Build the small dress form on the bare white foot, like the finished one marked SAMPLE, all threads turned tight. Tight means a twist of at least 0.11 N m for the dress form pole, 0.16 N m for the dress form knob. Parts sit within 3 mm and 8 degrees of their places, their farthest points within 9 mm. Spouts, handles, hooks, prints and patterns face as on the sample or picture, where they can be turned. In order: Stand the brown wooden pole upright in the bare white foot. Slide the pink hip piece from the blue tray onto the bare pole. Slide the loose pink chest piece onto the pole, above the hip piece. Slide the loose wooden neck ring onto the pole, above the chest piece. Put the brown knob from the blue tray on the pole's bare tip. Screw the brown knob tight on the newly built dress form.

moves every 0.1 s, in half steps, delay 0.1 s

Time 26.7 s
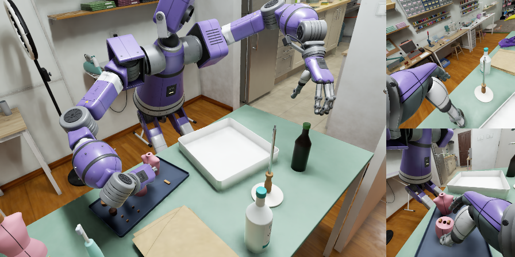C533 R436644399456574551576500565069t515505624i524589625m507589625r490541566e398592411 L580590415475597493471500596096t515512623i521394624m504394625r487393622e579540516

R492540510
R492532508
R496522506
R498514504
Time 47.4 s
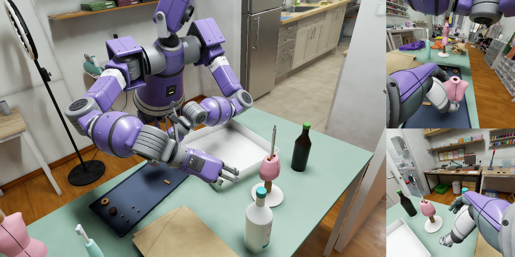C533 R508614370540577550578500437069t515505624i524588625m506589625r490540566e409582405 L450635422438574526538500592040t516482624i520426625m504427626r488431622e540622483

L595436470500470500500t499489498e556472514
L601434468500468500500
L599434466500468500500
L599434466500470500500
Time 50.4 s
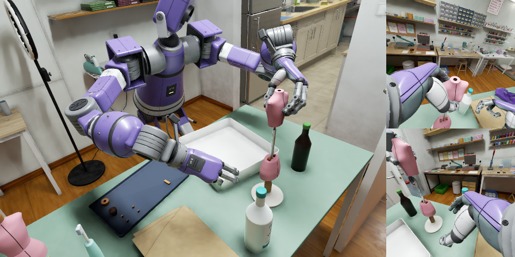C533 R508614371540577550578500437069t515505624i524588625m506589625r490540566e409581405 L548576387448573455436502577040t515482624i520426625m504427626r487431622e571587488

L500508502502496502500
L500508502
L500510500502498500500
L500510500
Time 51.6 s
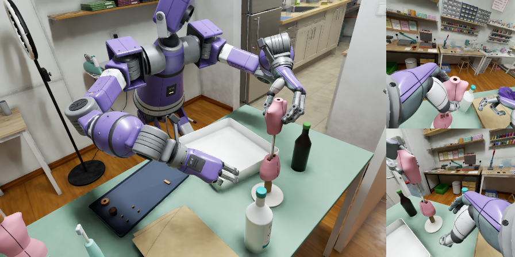C533 R508614370540577550578500437069t515505624i524588625m506589625r490540566e409582405 L548582387449573455434500575040t515482624i520426625m504427626r487431622e570590489

L500500500
hold
L500502500
L500508500
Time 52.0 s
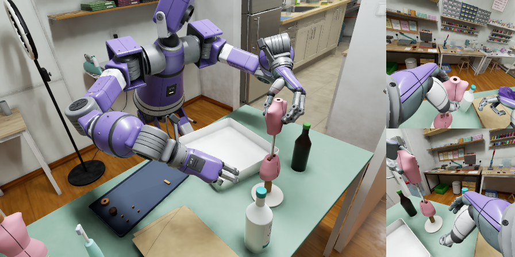C533 R508614370540577550578500437069t515505624i524588625m506589625r490540566e409581405 L548583387449573455434500575040t515482624i520426625m504427626r487431622e570590489

L500518500
L500536500
L500554502
L498568502e501534522
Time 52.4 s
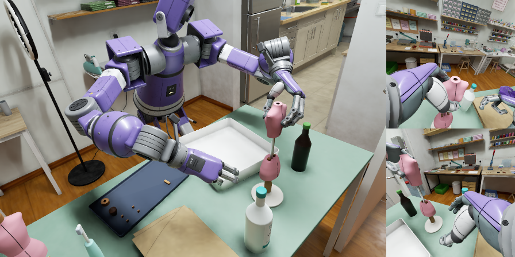C533 R508614371540577550578500437069t515505624i524588625m506589625r490540566e409581405 L548586387449573455434500575040t515482624i520426625m504427626r487431622e570592490

L498574500
L498566500
L500556500
L500538502i501506499m501505498
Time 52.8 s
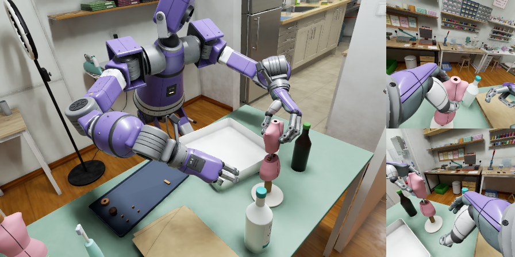C533 R508614370540577550578500437069t515505624i524588625m506589625r490540566e409582405 L548601387449573455434500575040t515482624i520426625m504426626r487431622e570600494

L500528502
L498518500
L498512500
L498508500
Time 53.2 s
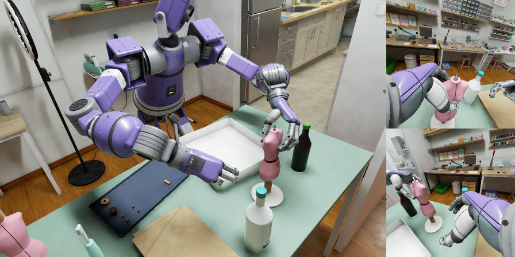C533 R508614370540577550578500437069t515505624i524588625m506589625r490540566e409582405 L548607387449573455434500575040t515482624i522426625m505427625r487431622e569603496

L500504500
hold
hold
L498500500
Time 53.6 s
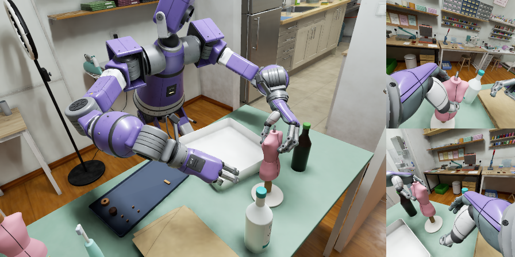C533 R508614370540577550578500437069t515505624i524588625m506589625r490540566e409582405 L548608387449573455434500575043t515484624i522426625m505426625r487431622e569603496

Rt500498500i500503500m500501500r500500501
Rt500493501i499509501m499506501r500498513
Rt500487500i498513500m499512500r499508537
Rt500486499i498511500m498515500r497544553
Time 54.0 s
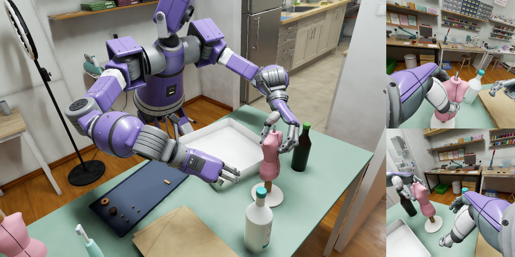C533 R508614370540577550578500437079t515500625i523595626m506592626r490538574e409582405 L548608387449573455434500575044t515484624i522425625m505425625r487431622e569604496

Rt500490498i498508498m498512499r498561542
Rr499552518
Rr500527501
Rr500513497
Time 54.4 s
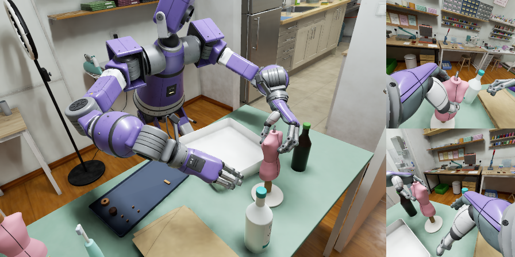C533 R508614370540577550578500437096t515488623i521602625m504606625r488597624e409582405 L548608387449573455434500575044t515484624i522425625m505425625r487430622e569604496

R498500500t500503501i500499500m500497500r500502498 Lt501490499i499505499m500504499r500501500
R488504502500496502500t500509501i500494500m500491500r500493499 Lt500497500i500502500m500501500
R474508505496492504500t500511501i500491500m500488500r500489500 L500500502t500501500i500499500m500499500r500499500
R452514508492486506500t500511500m500488500r500488500 L506496506t500501500i500499500m500499500
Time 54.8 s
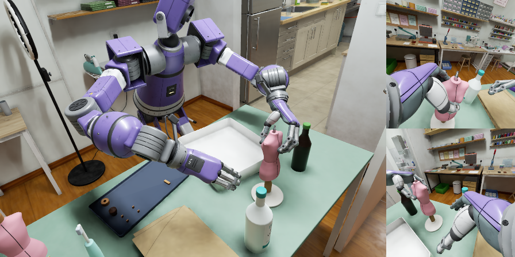C533 R506615371539577550579501439090t515494624i521597627m504600625r488599622e409582405 L548608387449573455434500575046t515485624i522424626m504425625r487430622e569604496

R431520513488480508500t500512500i500492499m500488500r500488500 L514492513t500502500i500498500m500498500r500498500
R411528519486476509500t500513500i500490499m500488500r500488500 L527484525t500502500i500498500m500498500r500497500
R399532520484472511500t500514500i500490500m500488500r500488500 L541476536t500505500i500494500m500494500r500492500
R395532522482470509500t500512500i500488500m500488500r500490500e435490526 L547472540t500509500i500489500m500489500r500483500
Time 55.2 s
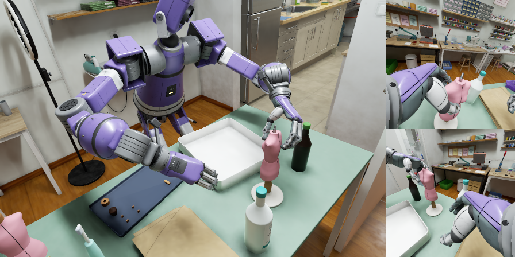C533 R491619373527584547587500450061t515509624i521585625m504585625r488583622e401582408 L552606391449573455434499575050t515487624i522422626m504422625r487427622e570603498

R393532522482468509500t500502500i500498500m500499500r500496500 L545474538t500507500
R393532520482468509500t500506500i500495500m500499500r500497500 L533480529i499495500
R393534522480468507500t500502500i501497500m500497500 L521486519
R393534522480470505500t500499500i500499500m500498500 L512494508
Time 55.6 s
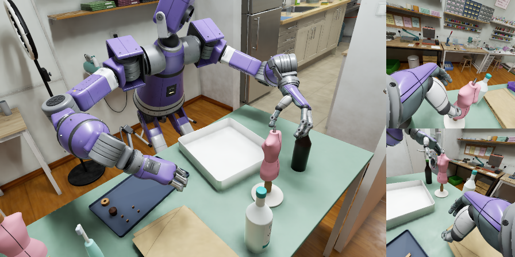C533 R468627378512591539596500471047t515517624i521578625m504580625r488576622e387581414 L559601398449573455434500575068t515495624i521412626m504412625r487412622e575600505

R391534522480470505500t500503500i500497500m500498500
R391534522480468505500t500501500i500499500m500498500
R391534522478468503500t500504500i500497500m500499500
R389534524478468501500t499500500i500499500m500499500
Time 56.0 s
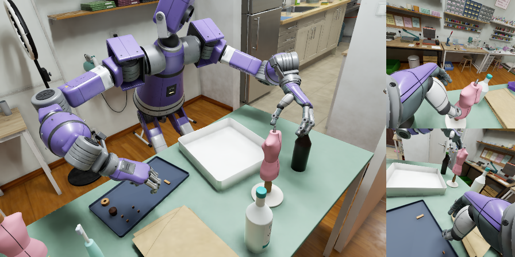C533 R448633381503596528599500489042t515519624i521575625m504576625r488575622e375578422 L560600399449573455434500575068t515495624i521412626m504412625r487411622e576600506

R391534524480470501500t500499500
R391534522480470499500t500499500i500501500
R391534522478468499500
R403530518480472497500
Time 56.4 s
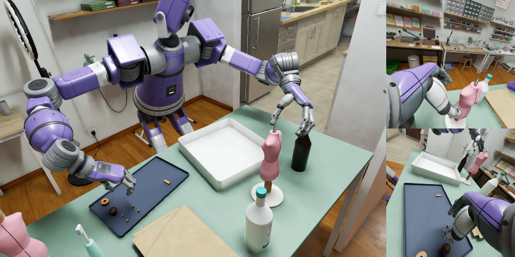C533 R425640385498599513599500511041t515519624i521574625m504575625r488575622e365573432 L560600399449573455434499575068t515495624i521412626m504412625r487411622e575600506

R415528517484476497500
R440520512488482498500
R460514508492488500500
R482506503
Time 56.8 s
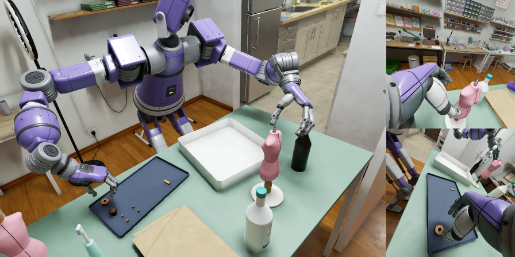C533 R407646388500600500596500529042t515519624i521575625m504575625r488575622e360567439 L560600399449573455434499575068t515495624i521412626m504412625r487411622e575600506

R494502502500498500500
hold
hold
R500508500
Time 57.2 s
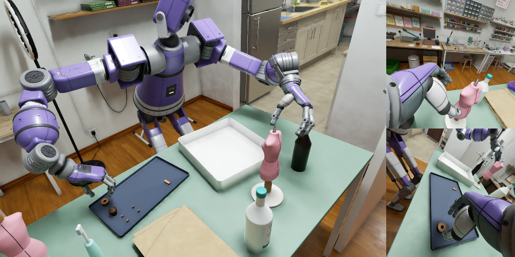C533 R406646389500600500595500531042t515519624i521575625m504575625r488575622e360567439 L560600399449573455434499575068t515495624i521412626m504412625r487411622e575600506

R500516498
R500530498502500500500
R502538500
R502542500
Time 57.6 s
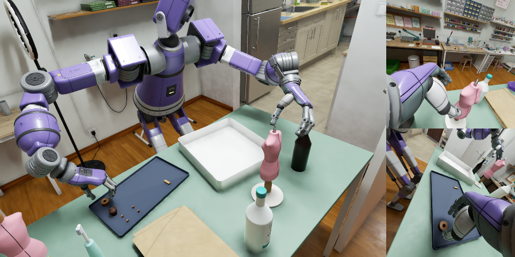C533 R406650389500600501595500531042t515519624i521575625m504575625r488575622e361568438 L560600399449573455434500575068t515495624i521412626m504412625r487411622e575600506

R500540500
R500530500
R500516500500500500500
R500508500
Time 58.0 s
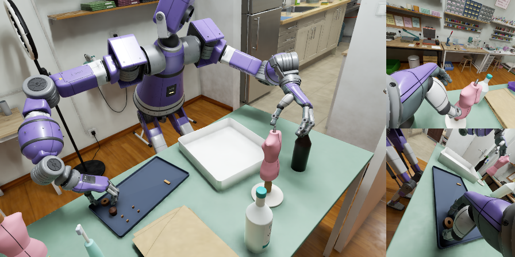C533 R406657389500600501595500531042t515519624i521575625m504575625r488575622e362571436 L560600399449573455434500575068t515495624i521412626m504412625r487411622e575600506

hold
R500500500
Rt500503500i500497500m500497500r500497500
Rt500508500i500492500m500492500r500491500
Rt500512500i500488500m500488500r500488500
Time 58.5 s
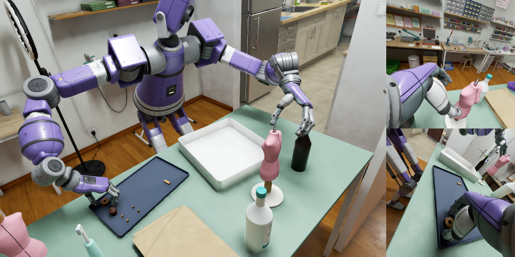C533 R406658389500600501595500531039t515520624i521574625m504574625r488574622e362572435 L560600399449573455434500575068t515495624i521412626m504412625r487411622e575600506

Rt500511500i500488500m500488500r500488500
Rt500502500i500498500m500499500r500495500
Rt501507498i500497498m500501499r500498500
Rt502513496i500494498m500500499
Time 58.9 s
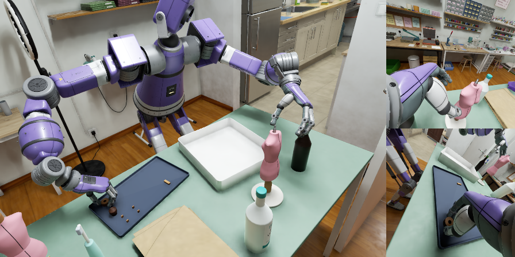C533 R406658389500600501595500531023t515527625i521566626m504565626r488562622e362572435 L560600399449573455434500575068t515495624i521412626m504412625r487411622e575600506

Rt501513496i500493498m500498499
Rt501512497i499490498m500496499r500498500
R500494500t500509498
R500488500t500506499i499491498
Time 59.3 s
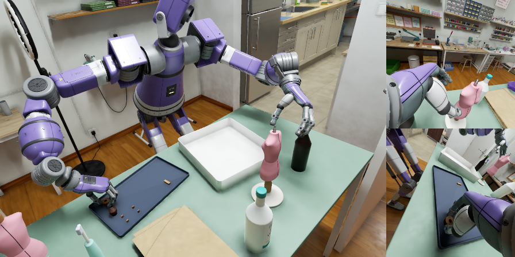C533 R406658389500600501595500531020t515530624i521566626m504565625r488561622e362572435 L560600399449573455434500575068t515495624i521412626m504412625r487411622e575600506

R500474500t500508498i500492498
R500466500t501509498i500493498m501498500
R500458500
R500462500
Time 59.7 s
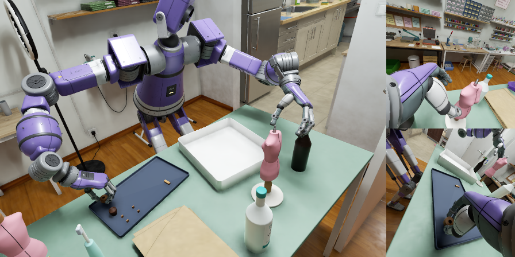C533 R406652389500600501595500531021t515529624i521565626m504564625r488560622e361570437 L560600399449573455434500575068t515495624i521412626m504412625r487411622e575600506

R500470498
R500480500
hold
hold
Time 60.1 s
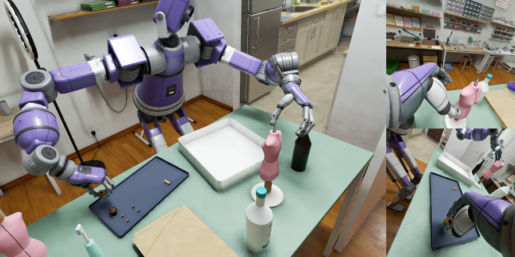C533 R406647389500600501595500531021t515529624i521565626m504565625r488560622e360568438 L560600399449573455434500575068t515495624i521412626m504412625r487411622e575600506

hold
R512494498
R530486499500502500500
R558472498500506500500
R580462499500510500500
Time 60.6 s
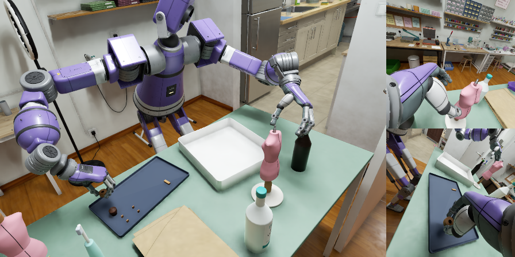C533 R408646389500600501595500530021t515529624i521565626m504565625r488560622e360567438 L560600399449573455434500575068t515495624i521412626m504412625r487411622e575600506

R598452500500510500500
R608446498500512498500
R614444498500512498500
R612446498500512498500
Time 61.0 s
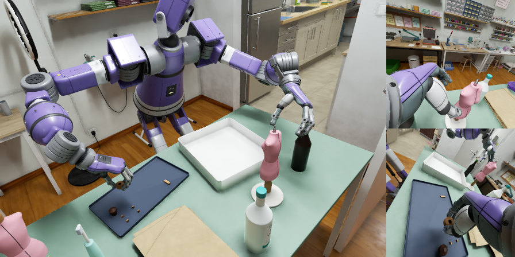C533 R427636388500600501597500523021t515529624i521565626m504565625r488560622e362569435 L560600399449573455434500575068t515495624i521412626m504412625r487411622e575600506

R614446498500512500500e536524455
R614446498500512500500e546520450
R616444498500512500500e556516444
R612446500502512498500
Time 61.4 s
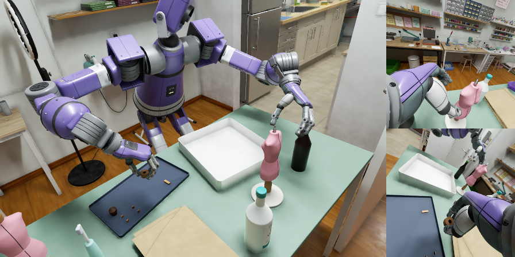C533 R451625388500600500599500515021t515529624i521565626m504565625r488560622e370574426 L560600399449573455434500575068t515495624i521412626m504412625r487411622e575600506

R612444498500512498500
R610446498500512498500
R614446498500514500500
R614446500500514500500
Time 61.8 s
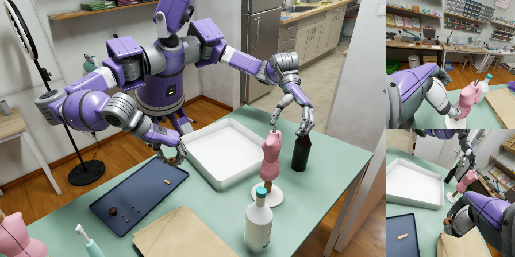C533 R474614388500600501600500507021t515529624i521565626m504565625r488560622e385577415 L560600399449573455434500575068t515495624i521412626m504412625r487411622e575600506

R612446500500512500500
R614444498500512498500t502511497m500497498
R614446498498512498500i499492498e605470470
R612448498498512500500t502513496
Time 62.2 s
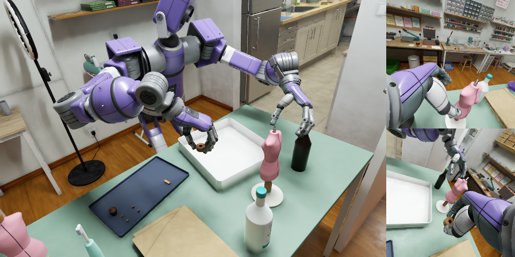C533 R495604388500600501600500499021t515529624i521565626m504565625r488560622e406575405 L560600399449573455434500575068t515495624i521412626m504412625r487411622e575600506

R612446498498512500500i499491497m500497499
R614444498500512498500
R612446498500512498500
R612446498498512498500
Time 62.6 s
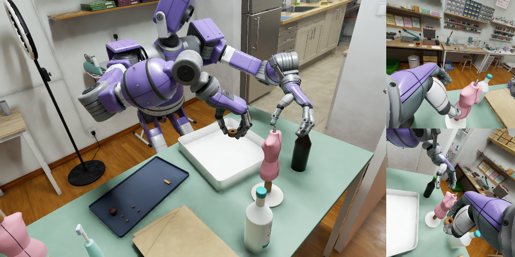C533 R521591387500600501599500489020t516530624i521565625m504564625r488560622e429568402 L560601399449573455434500575068t515495624i521412626m504412625r487411622e575600506

R602458498498510500500
R590468497498510500500e591462529
R564490498e565474522
R540506498498504498500 Le504494502
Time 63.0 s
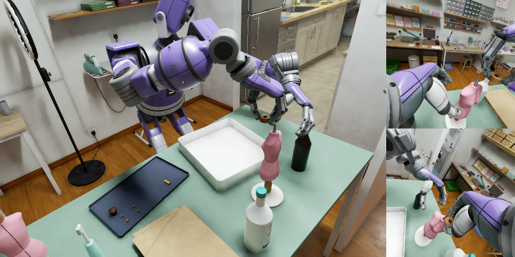C533 R542582387500600501598501481020t516530624i521565625m504564625r488560622e451560407 L560600399449573455434500575068t515495624i521412626m504412625r487411622e575600506

R516518497
R506514498t499507498i500493498m500498499
R500514500
Rt499508498
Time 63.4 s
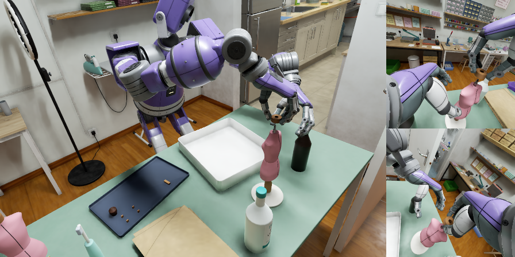C533 R548584387500600500598500480020t516530624i521565625m504564625r488560622e456559409 L560600399449573455434500575068t515495624i521412626m504412625r487411622e576599506

hold
hold
hold
R500502500
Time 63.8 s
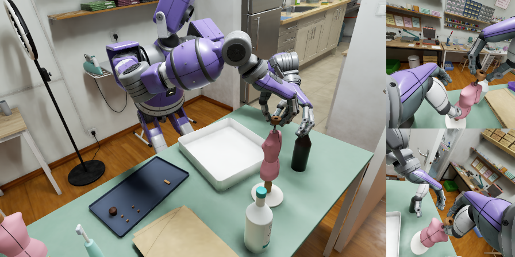C533 R548585387501600500598499480021t515529624i521565625m504564624r488560622e455559409 L560600399449573455434499575068t515495624i521412626m504412625r487411622e576599507

R500506498500502500500
R498508498
R498510498
R500510500502500500500
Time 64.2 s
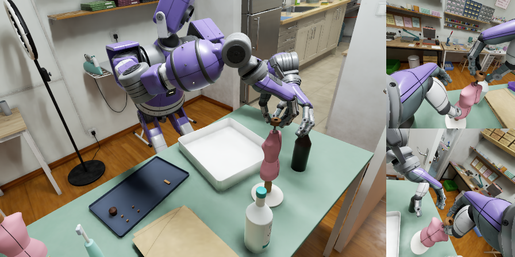C533 R547586387501600500598499479021t515529624i521565625m504564624r488560622e455560409 L560600399449573455434499575068t515495624i521412626m504412625r487411622e576599506

R500510500
R500510500
R500514500
R500516500
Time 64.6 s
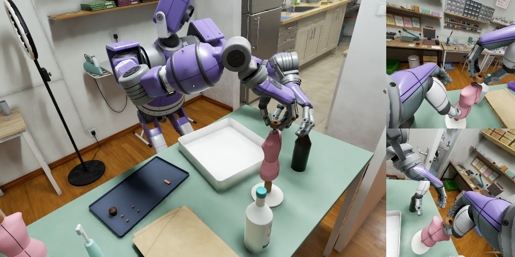C533 R547588387501600501598500479021t515529624i521565625m504564624r488560622e455561408 L560600399449573455434499575068t515495624i521412626m504412625r487411622e576599506

R500516500
R500512500
R500508500
R500506500t502509498
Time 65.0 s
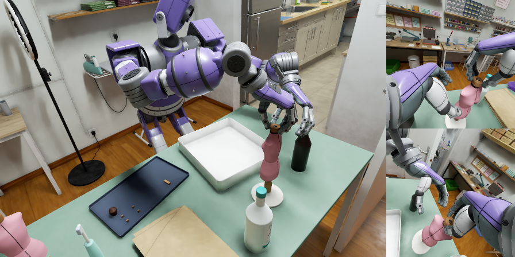C533 R547591387501600501598500479021t515529624i521565625m504564624r488560622e454563408 L560600399449573455434499575068t515495624i521412626m504412625r487411622e576599506

hold
hold
hold
R500502500
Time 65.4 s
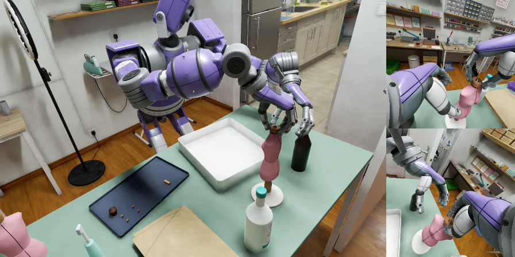C533 R547592387501600501598500479021t516529624i521565625m504564624r488560622e454564408 L560600399449573455434500575068t515495624i521412626m504412625r487411622e576599506

hold
R500504500
R500506500
R500506500
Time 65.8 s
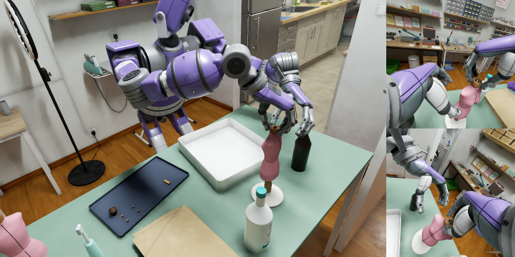C533 R547592387501600501598500479021t516529624i521565625m504564624r488560622e454564408 L560600399449573455434500575068t515495624i521412626m504412625r487411622e576599506

R500504500t500507499i500495499
Rt500502500i500498500m500499500
R500502500t500499500i500501500m500501500r500501500
Rt500499500i500501500m500502500r500502500
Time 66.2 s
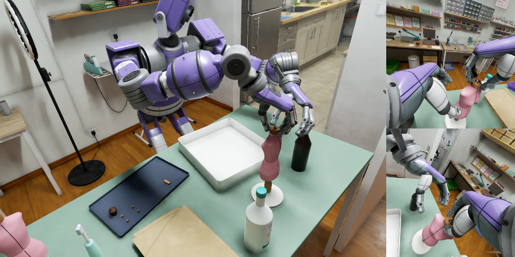C533 R547593387501600501598500479022t516528624i521566626m504564625r488560622e454564408 L560600399449573455434500575068t515495624i521412626m504412625r487411622e576599506

Rt500498500i500502500m500502500r500503500
Rt500498500i500503500m500503500r500503500
Rt500494500i500506500m500506500r500507500
Rt500493500i500507500m500507501r500511500
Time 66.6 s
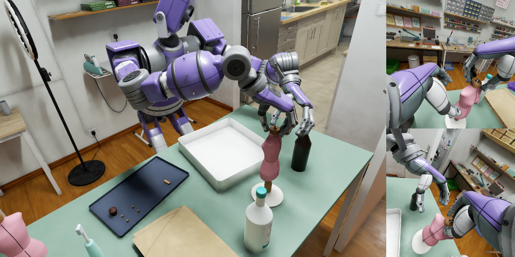C533 R547593387501600501598500479027t515526624i521568626m504567624r488563622e454564408 L560601399449573455434499575068t515495624i521412626m504412625r487411622e576599506

Rt500494500m500506501r500511500
hold
hold
Rm500501500
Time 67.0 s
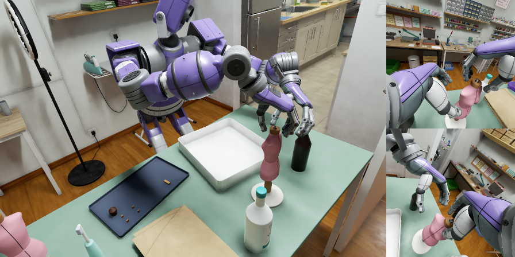C533 R547593387501600501598500479040t515519624i521575626m504574625r488575622e454564408 L560600399449573455434500575068t515495624i521412626m504412625r487411622e576599506

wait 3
R500490500
R498480500
R494468492
R485462479t500501500i500499500m500499500r500499500
